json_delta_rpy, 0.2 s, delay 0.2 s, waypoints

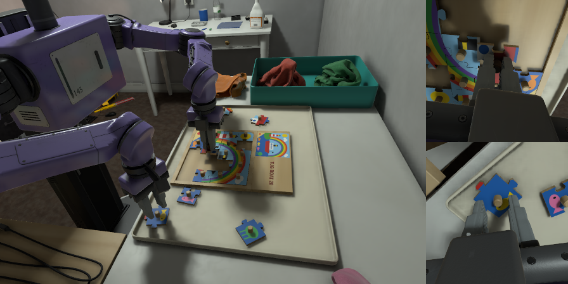R 433 -261 45, 0 0 -100, 37 93 0, 30. L 490 -5 53, 0 0 -100, -100 0 0, 11. Base. Camera 740 -616 534, -29 76 -58, 95 29 -10

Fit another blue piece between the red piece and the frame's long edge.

{"right": {"position": {"x": 0.6, "y": 0.9, "z": -18.6}, "rotation": {"roll": 0.2, "pitch": 0.4, "yaw": -0.5}, "grip": 0.26}, "left": {"position": {"x": -0.8, "y": 0.1, "z": -19.0}, "grip": 0.06}, "base": {"forward": 0.0, "left": 0.0, "turn_left": 0.1}}
